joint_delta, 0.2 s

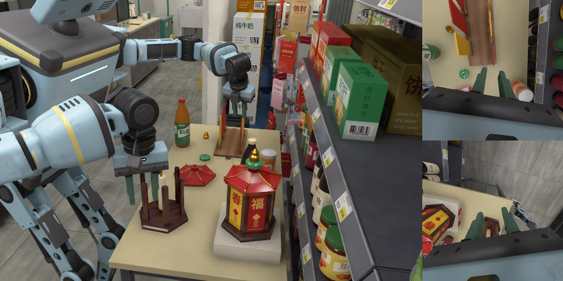R joints 106 55 -76 110 -90 99 109, 466 -274 239, 0 0 -100, -80 -60 0, 39. L joints 108 57 -87 98 75 -99 -57, 515 389 196, 2 26 -97, 99 -12 -2, 26. Torso joints 441. Base. Camera 810 -840 701, -28 85 -44, 95 32 2

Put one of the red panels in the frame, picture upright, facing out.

L467547537455563558523500 B500500500
